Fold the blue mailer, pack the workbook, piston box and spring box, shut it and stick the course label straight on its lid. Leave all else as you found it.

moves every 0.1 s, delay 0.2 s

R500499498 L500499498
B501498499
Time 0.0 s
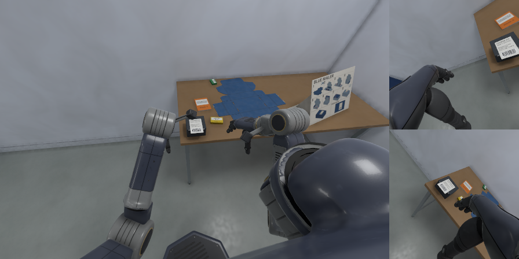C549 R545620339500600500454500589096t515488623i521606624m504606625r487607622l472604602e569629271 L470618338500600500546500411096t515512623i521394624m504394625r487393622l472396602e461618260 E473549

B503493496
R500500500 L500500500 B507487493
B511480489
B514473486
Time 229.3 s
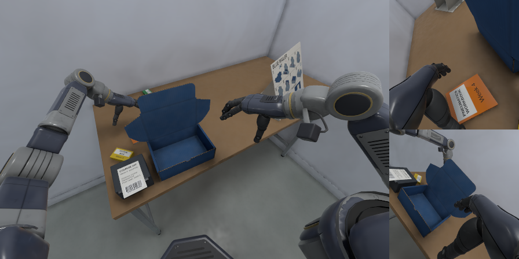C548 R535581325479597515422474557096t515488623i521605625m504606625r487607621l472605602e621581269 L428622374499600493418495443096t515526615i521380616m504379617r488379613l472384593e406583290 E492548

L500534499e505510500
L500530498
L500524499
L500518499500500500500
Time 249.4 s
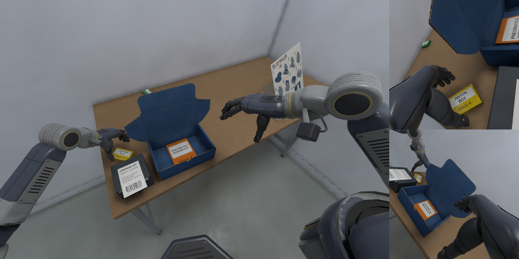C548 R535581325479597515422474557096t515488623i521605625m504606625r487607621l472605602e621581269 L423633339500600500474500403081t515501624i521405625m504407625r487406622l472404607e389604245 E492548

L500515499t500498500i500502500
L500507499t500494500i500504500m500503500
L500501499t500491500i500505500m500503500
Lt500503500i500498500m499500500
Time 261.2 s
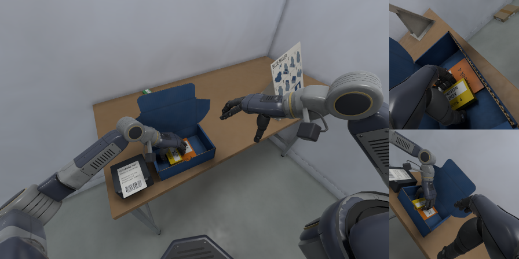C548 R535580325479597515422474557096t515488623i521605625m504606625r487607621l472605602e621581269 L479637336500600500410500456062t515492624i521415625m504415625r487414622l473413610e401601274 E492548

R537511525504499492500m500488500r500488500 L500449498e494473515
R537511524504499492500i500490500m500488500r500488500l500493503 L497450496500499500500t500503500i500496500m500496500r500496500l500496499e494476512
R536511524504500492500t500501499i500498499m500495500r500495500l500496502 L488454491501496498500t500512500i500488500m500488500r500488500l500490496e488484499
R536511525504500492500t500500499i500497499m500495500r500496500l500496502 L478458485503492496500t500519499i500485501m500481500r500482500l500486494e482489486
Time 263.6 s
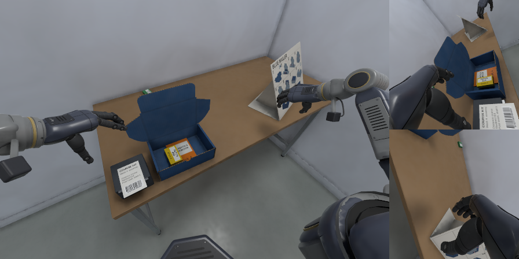C548 R602601373523589539414500551069t515505625i521589625m504589625r487590621l472591608e620583271 L442581311515597521442526423096t515512623i521395624m504393626r487393622l472398603e381593240 E492548

hold
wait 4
B500499502
B499496507
B499492516
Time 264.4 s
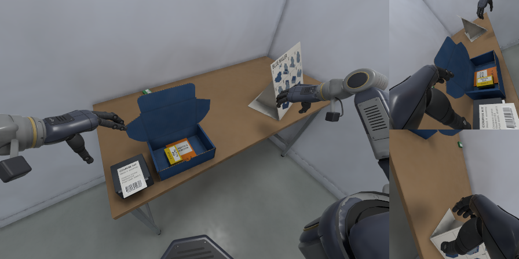C548 R602601373523589539414500551069t515505625i521589625m504589625r487590621l472591608e620583271 L442581311515597521442526423096t515512623i521395624m504393626r487393622l472397603e381593240 E492548

B498488525
B498484533
B497480541
B497476549
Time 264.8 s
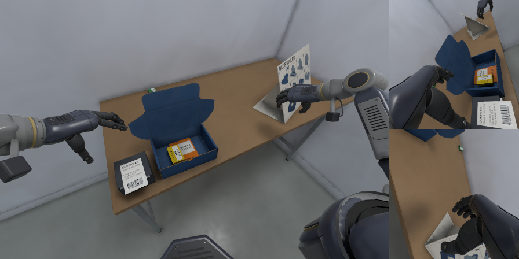C548 R602601373523589539414500551069t515505625i521589625m504589625r487590621l472591608e620583270 L442581311515597521442526423096t515512623i521395624m504393626r487393622l472397603e381593242 E492548

B496472556
B496470561
B496467566
B497465571
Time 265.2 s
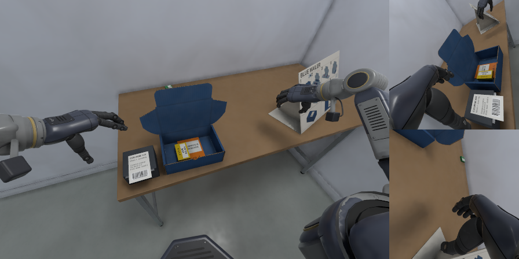C548 R602601373523589539414500551069t515505625i521589625m504589625r487590621l472591608e620583272 L442581311515597521442526423096t515512623i521395624m504393626r487393622l472397603e381593240 E492548

B497463575
B496462578
B496461579
B496461579
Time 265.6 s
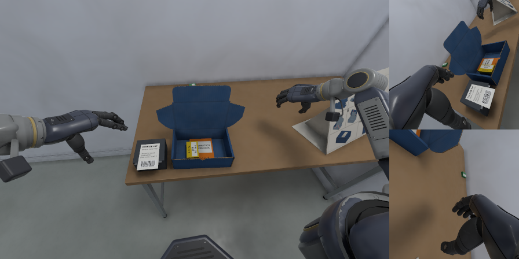C548 R602602373523589539414500551069t515505625i521589625m504589625r487590621l472591608e619583268 L442581311515597521442526423096t515512623i521395624m504393626r487393622l472397603e380593244 E492548

B496461579
B496462578
B496463575
B496465572
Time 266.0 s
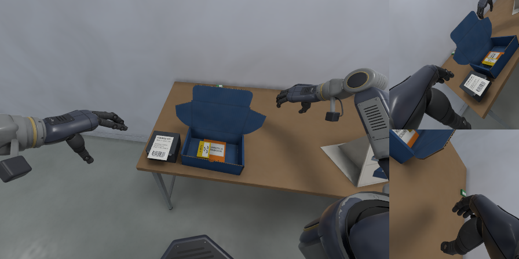C548 R602601373523589539414500551069t515505625i521589625m504589625r487590621l472591608e619583272 L442581311515597521442526423096t515512623i521395624m504393626r487393622l472397603e381593240 E492548

B497467567
B497469562
R499499499 B496472556
B497476550
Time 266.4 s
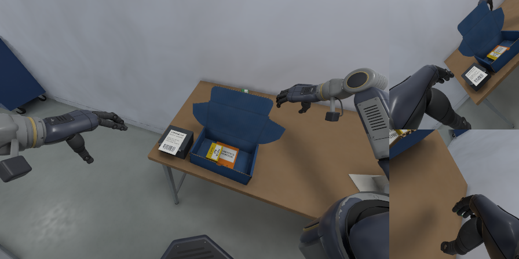C548 R602601373523589539414500551069t515505625i521589625m504589625r487590621l472591608e619583272 L442581311515597521442526423096t515512623i521395624m504393626r487393622l472396603e381593240 E492548

B497480543
B498483535
B498487526
B499491517
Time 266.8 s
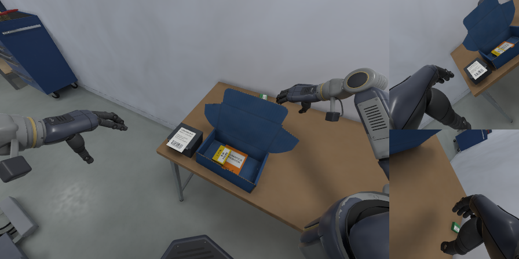C548 R601601373523589539414500551069t515505625i521589625m504589625r487590621l472591608e619583270 L442581311515597521442526423096t515512623i521395624m504393626r487393622l472396603e381593241 E492548

B499496508
B502495504
B510487507
B520476513
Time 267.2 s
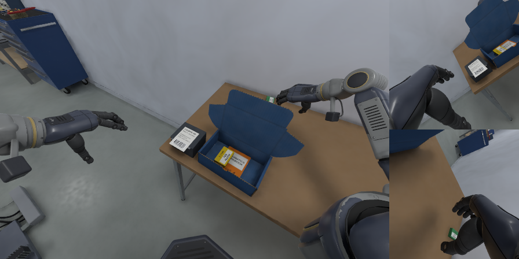C548 R602601373523589539414500551069t515505625i521589625m504589625r487590621l472591608e620583271 L442581311515597521442526423096t515512623i521395624m504393626r487393622l472396603e381593241 E492548

B527466518
L505500504499500500500 B532459521
B533458522
B530462520
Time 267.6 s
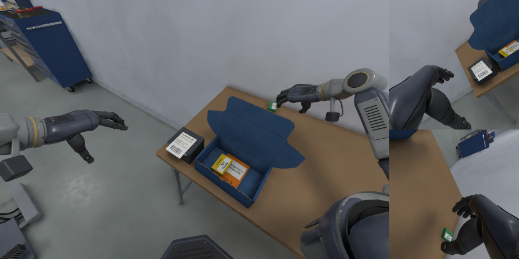C548 R602602373523589539414500551069t515505625i521589625m504589625r487590621l472591608e618583268 L442581311515597521442526423096t515512623i521395624m504393626r487393622l472396603e379593239 E492548

B524469516
B516480511
B507492505
hold
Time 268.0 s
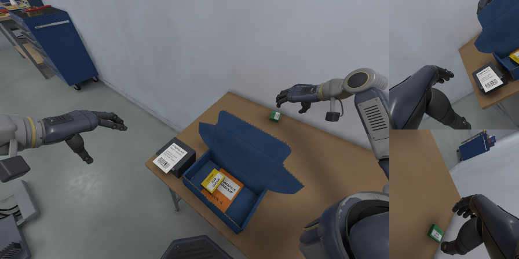C548 R601602372523589539414500551069t515505625i521589625m504589625r487590621l472591608e618583270 L441581310515597520442525422096t515512623i521395624m504393626r487393622l472396603e380593238 E492548

hold
L500500499
hold
hold
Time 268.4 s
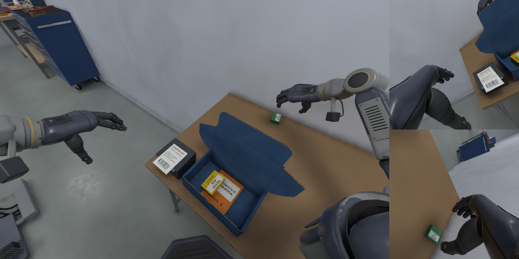C548 R602601373523589539414500551069t515505625i521589625m504589625r487590621l472591608e620583272 L442581311516597521442526423096t515512623i521395624m504393626r487393622l472396603e382593240 E492548

hold
hold
hold
hold
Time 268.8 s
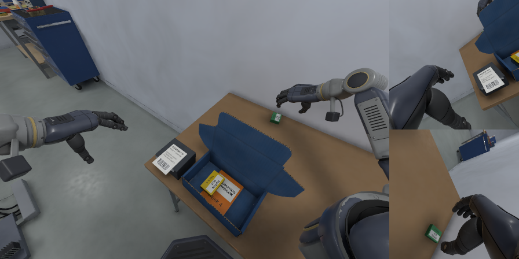C548 R602601373523589539414500551069t515505625i521589625m504589625r487590621l472591608e620583271 L442581311515597521442526422096t515512623i521395624m504393626r487393622l472396603e381593240 E492548

hold
hold
hold
hold
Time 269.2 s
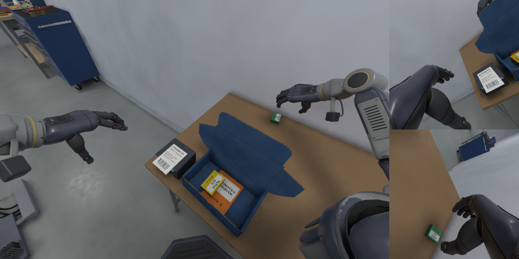C548 R602601373523589539414500551069t515505625i521589625m504589625r487590621l472591608e620583271 L442581311515597521442526422096t515512623i521395624m504393626r487393622l472396603e381593240 E492548

hold
E488499
E462496
E429493
E403491
E393490
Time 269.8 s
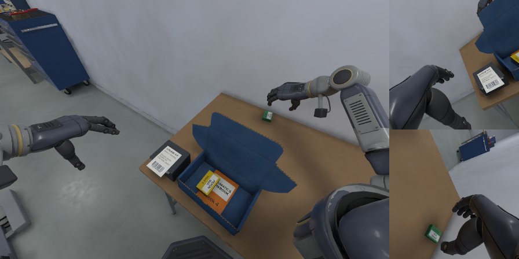C547 R581602385517589542408500539069t515505625i521589625m504589625r487590621l472591608e613583287 L431582302512597523453526415096t515512623i521395624m504393626r487393622l472396603e381593223 E484547

E401491
E428493
hold
hold
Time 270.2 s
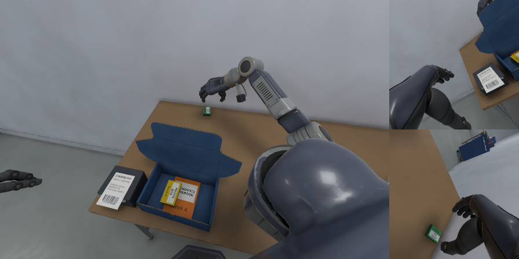C545 R509603403498589545400500497069t515505625i521589625m504589625r487590621l472591608e578584327 L407582265502597526493526404096t515512623i521395624m504393626r487393622l472396603e394594173 E459545

hold
hold
hold
hold
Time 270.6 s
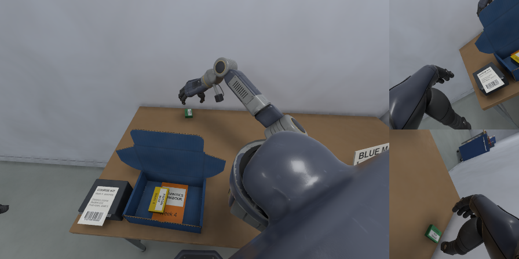C544 R499603403496589545400500491069t515505625i521589625m504589625r487590621l472591608e573584331 L405583260500597526499526403096t515512623i521395624m504393626r487393622l472396603e398594166 E456544

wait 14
R496512514
R493525529
R491530534
R491529534
R492528533
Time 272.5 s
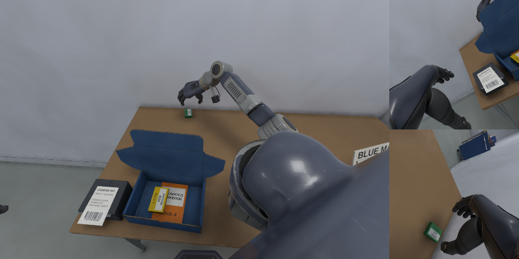C544 R496612414496589545400500491069t515505625i521589625m504589625r487590621l472591608e565586335 L405583260500597526499526403096t515512623i521395624m504393626r487393622l472396603e398594166 E456544

R492528532
R493530526501499500500
R495533519
R498534510e482505503
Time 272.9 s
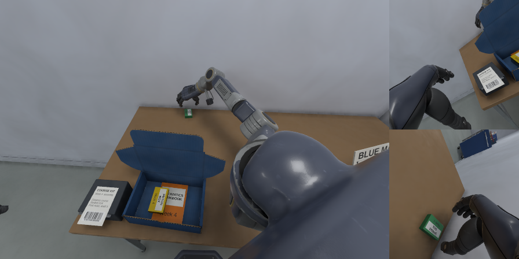C544 R492625427495590544400500490069t515505625i521589625m504589625r487590621l472591608e552586341 L405583260500597526499526403096t515512623i521395624m504393626r487393622l472396603e398594166 E456544

R500532502e491508499
R501525499
R501516499
R500507499
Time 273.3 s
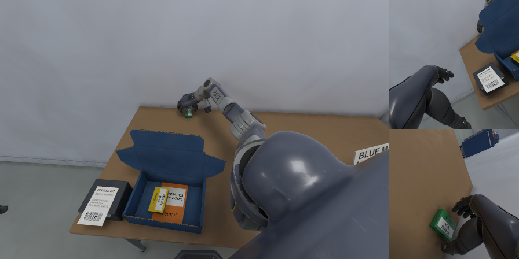C544 R492639430495589545401500490069t515505625i521589625m504589625r487590621l472591608e546589341 L405582259500597526499526403096t515512623i521395624m504393626r487393622l472396603e398594166 E456544

hold
hold
Rt500503500i500495500m500496500r500496500l500494501
Rt500511500i500487500m500488500r500488500l500487501
Rt500511500i500487500m500488500r500488500l500487500
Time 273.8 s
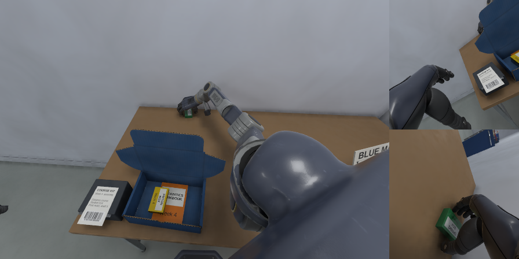C544 R492641430495589545400500490066t515506625i521587625m504587625r487587621l472587609e545590341 L405582260500597526499526403096t515512623i521395624m504393626r487393622l472396603e398594166 E456544

Rt500510500i500488500m500488500r500488500l500490500
Rt500510500l500496500
Rt500509500i500495500m500495500r500495500l500495500
Rt500500499i500499500m500499500r500495500l500496500
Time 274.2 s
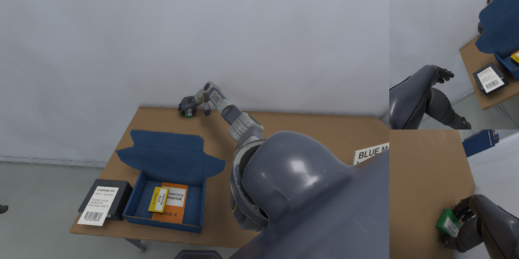C544 R492641430495589545400500490043t515517625i521575625m504574626r487574622l472575609e545590341 L405582260500597526499526403096t515512623i521395624m504393626r487393622l472396603e398594166 E456544

Rt501504499i500496500m500497499
Rt501510498i500494499m500496499
Rt501513498i500493499
Rm500496499
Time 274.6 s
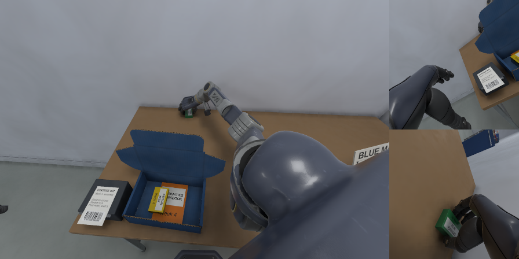C544 R492641430495589545400500490041t515518624i521574625m504574626r487569622l472571609e545590341 L405583260500597526499526403096t515512623i521395624m504393626r487393622l472396603e398594166 E456544

Rt500514498i500490499m500493499r500497500l500497500
Rt500509499i500493499m500494499
Rt500510499i500492499
Rt500512498
Rt500510499i500494499
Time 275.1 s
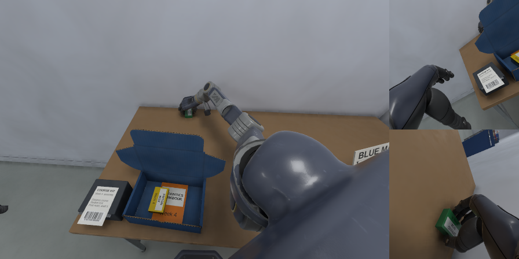C544 R492641430495589545400500490041t515518624i521573626m504573626r487567621l472569609e545590341 L405582260500597526499526403096t515512623i521395624m504393626r487393622l472396603e398594166 E456544

Rt500512498i500493499
hold
Rt501514497i500492498
R501496499t501515497i500491498m500494498
R501489499
R500481498t500510499i500494499m500495499
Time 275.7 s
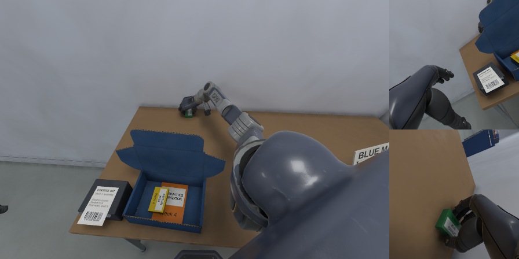C544 R492641430495589545400500490040t515518624i521573625m504573626r487567621l472569609e546589341 L405582260500597526499526403096t515512623i521395624m504393626r487393622l472396603e398594166 E456544

R502476496
R504470493
R505463489
R506459487e520487498
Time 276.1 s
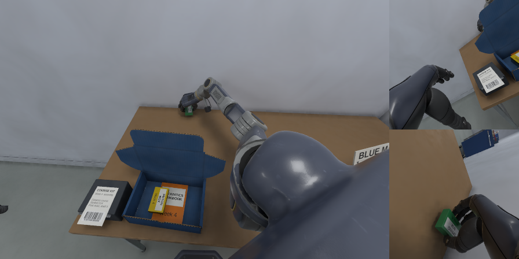C544 R493631429495589545400500490041t515518625i521573625m504573626r487567621l472569609e550587341 L405582260500597526499526403096t515512623i521395624m504393626r487393622l472396603e398594166 E456544

R507458486
R505469489
R502486495
hold
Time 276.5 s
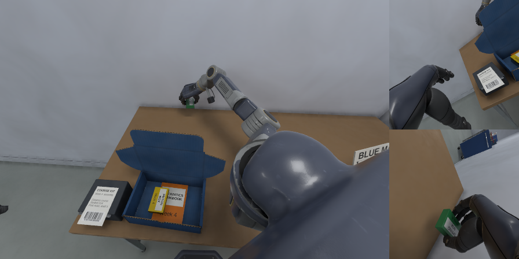C544 R495614424495589545400500490041t515518625i521573625m504573626r487567621l472569609e558583340 L405583260500597526499526403096t515512623i521395624m504393626r487393622l472396603e398594167 E456544

hold
hold
hold
hold
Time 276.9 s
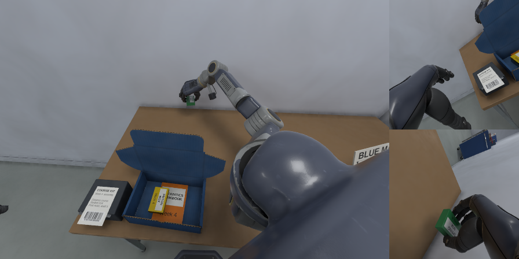C544 R495614424495589545400500490041t515518625i521573625m504573626r487567621l472569609e558582340 L405583260500597526499526403096t515512623i521395624m504393626r487393622l472396603e398594166 E456544

hold
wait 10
R495484485500498500500
R490469470500496500500
R489464465501495500500e515491496
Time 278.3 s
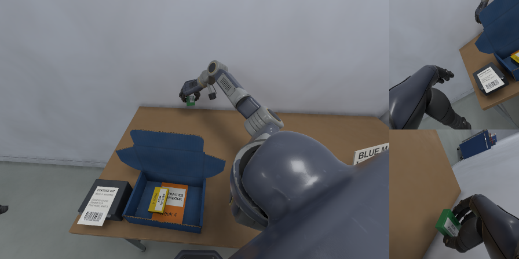C544 R494611421495589545401500489041t515518625i521573625m504573626r487566621l472569609e559582339 L405583259500597526499526403096t515512623i521395624m504393626r487393622l472396603e398594166 E456544

R489465465500494500500t500512498i500493499m501495498
R488465466499494500500t500514498
R488465467499495500500t500515497i500492498m501494498
R488465466500495500500
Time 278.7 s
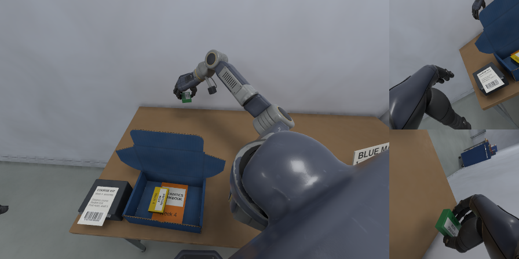C544 R489596406491589545402500481041t515518625i521573625m504573625r487566621l472569609e564578339 L405583260500597526499526403096t515512623i521395624m504393626r487393622l472396603e398594167 E456544

R488465466500495500500t500512498i500493499m500495499e503484502
R489465466500495500500t500514498m500494499e503482502
R489465466500494500500t500512498e500482503
R488465466499494500500t501511499i500494499e497482504
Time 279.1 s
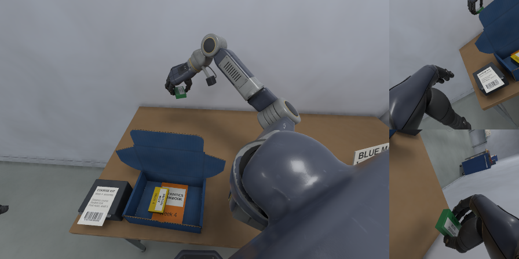C544 R483580392488589544404500473040t514518624i521573625m504573626r487566621l472569609e566572339 L405583260500597526499526403096t515512623i521395624m504393626r487393622l472396603e398594166 E456544

R488466466499494500500t501512498i500493499m500494498e496482504
R488466466500495500500t501510499i500494499m500495498e495481504
R489465466500495500500e493480505
R489465466500494500500e492479504
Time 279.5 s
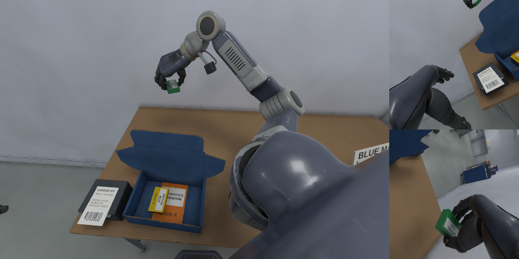C544 R478565377484589543406500465041t515517624i521573626m504573626r487566621l472569609e565563340 L405583260500597526499526403096t515512623i521395624m504393626r487393622l472396603e398594166 E456544

R489468469499495500500e490478504
R493480481499497500500
hold
R501499499500500501500
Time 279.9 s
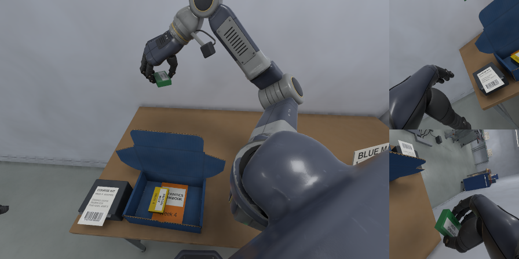C544 R474552365482589541409501459041t515517625i521572625m504573625r487566621l472569609e562555342 L405583260500597526499526403096t515512623i521395624m504393626r487393622l472396603e398594167 E456544

hold
hold
hold
hold
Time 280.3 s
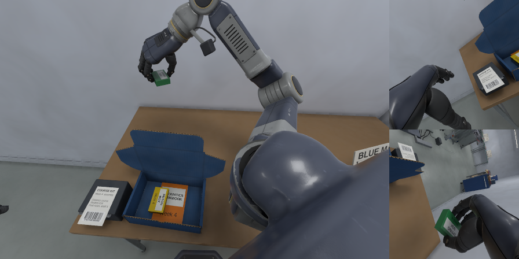C544 R474553364481589541409500459041t515517625i521572625m504573625r487566621l472569609e562555342 L405583260500597526499526403096t515512623i521395624m504393626r487393622l472396603e398594167 E456544

hold
B498503496
B491510483
B481520466
B473529451
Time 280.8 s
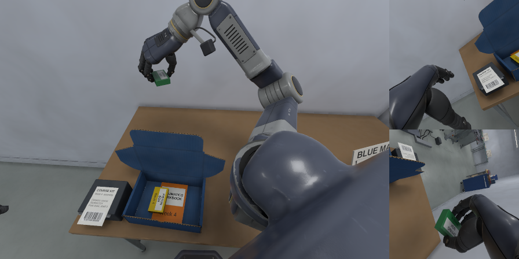C545 R474553364481589541409500459041t515517625i521572625m504573625r487566621l472569609e562555340 L405583259500597525499525403096t515512623i521395624m504393626r487393622l472396603e398594165 E456544

B468536442
B466538438
Rt502511498i499494499m500496499 B467537440
B472532448
